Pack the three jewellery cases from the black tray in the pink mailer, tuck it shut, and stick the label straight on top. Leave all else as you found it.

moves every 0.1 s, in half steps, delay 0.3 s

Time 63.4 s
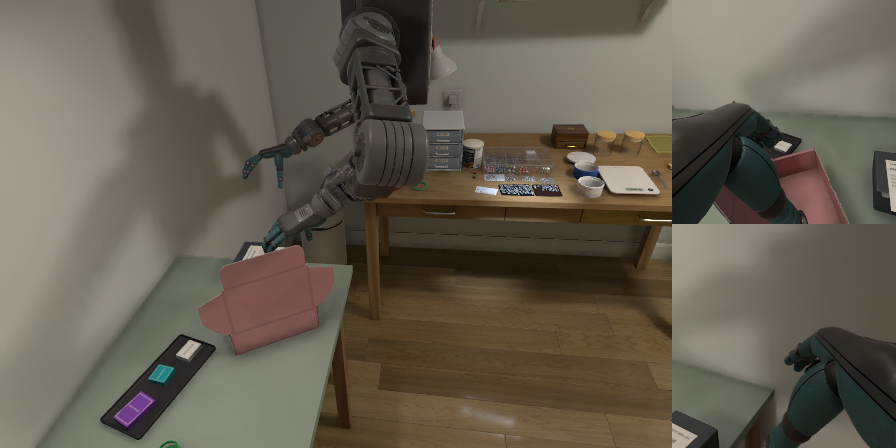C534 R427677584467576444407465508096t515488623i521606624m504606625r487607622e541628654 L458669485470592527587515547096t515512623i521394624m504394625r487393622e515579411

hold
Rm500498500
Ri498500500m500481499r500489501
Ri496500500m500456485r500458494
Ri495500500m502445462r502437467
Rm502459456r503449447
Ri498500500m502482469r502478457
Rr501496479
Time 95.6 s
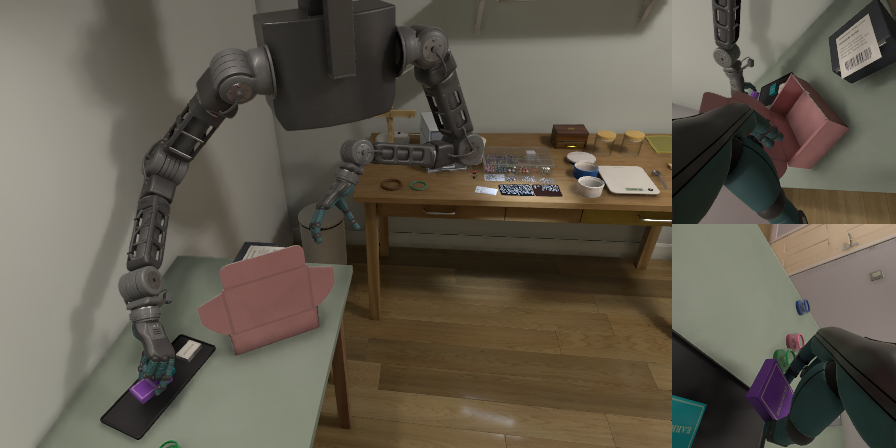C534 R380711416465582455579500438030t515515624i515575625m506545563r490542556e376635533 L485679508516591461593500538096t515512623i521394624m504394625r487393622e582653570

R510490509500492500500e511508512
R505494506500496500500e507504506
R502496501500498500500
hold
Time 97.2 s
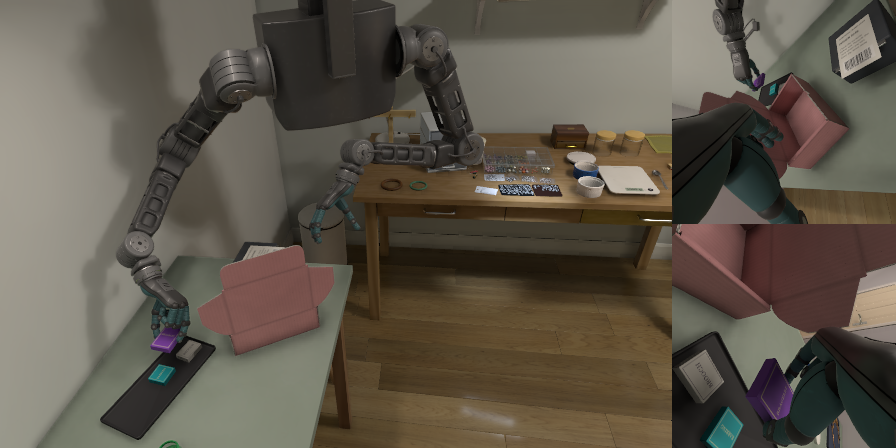C534 R384703443484582445596500473030t515515624i515575625m506545563r490543556e379631556 L485679508516591461593500538096t515512623i521394624m504394625r487393622e582653570

R582494555501464498500
R587500550501466498500
R592506543500468500500
R593512538500470500500
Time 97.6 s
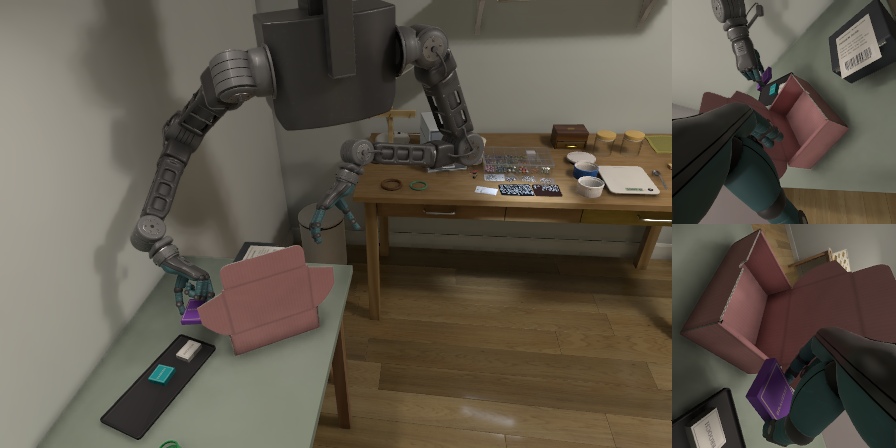C534 R398700462501582442600500502030t515515624i515575625m506545563r490543556e380625567 L485679508516591461593500538096t515512623i521394624m504394625r487393622e582653570

R588516534501472498500
R579518529501476498500
R560516524500482500500
R539512516500488500500
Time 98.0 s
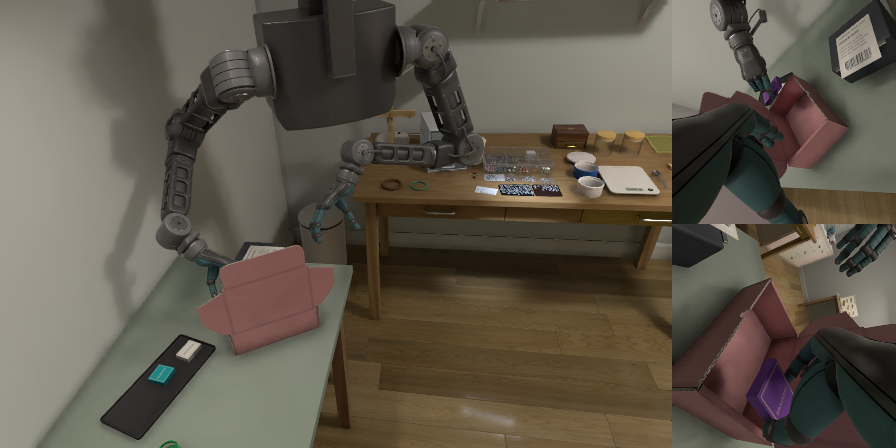C534 R419702471515582444597500526030t515515624i515575625m506545563r490543556e381624569 L486679508516591461593500538096t515512623i521394624m504394625r487393622e582653570

R519506508
hold
hold
hold
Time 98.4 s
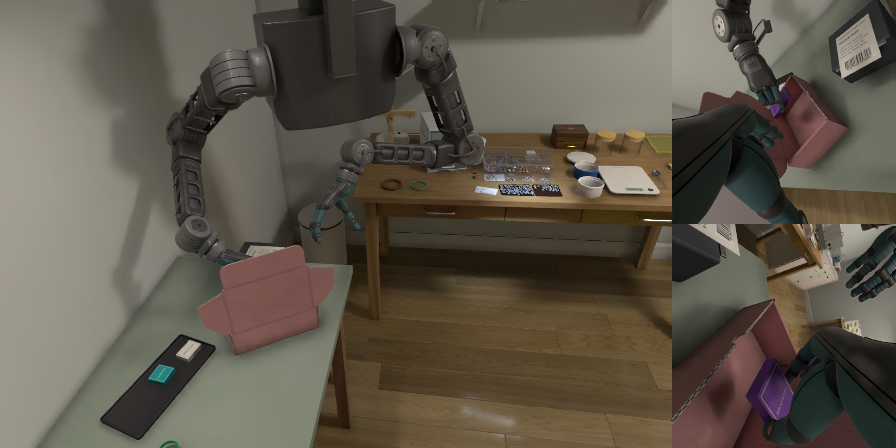C534 R431705476521582446593500537030t515515624i515575625m506545563r490543556e381626568 L486679508516591461593500538096t515512623i521394624m504394625r487393622e582653570

R500514494
R501530488
R503548482
R504564480
R505570483
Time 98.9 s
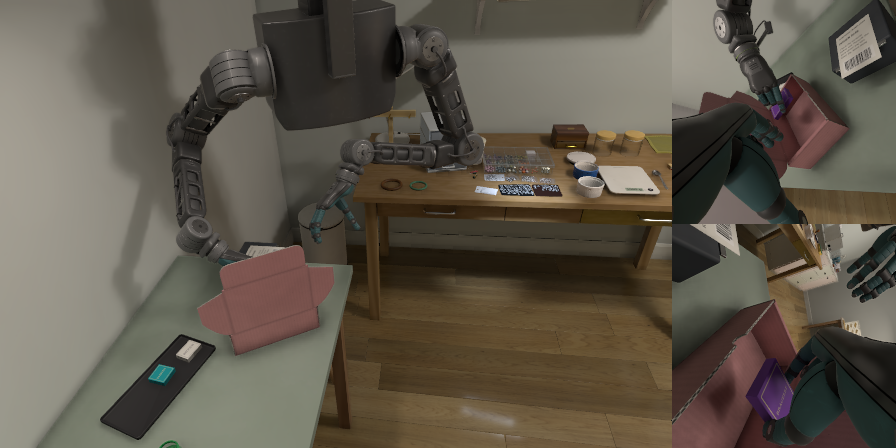C534 R431706475522582447593500537030t515515624i515575625m506545563r490543556e382627567 L485679508516591461593500538096t515512623i521394624m504394625r487393622e582653570

R503566488
R501550496
R500534500
R498520501
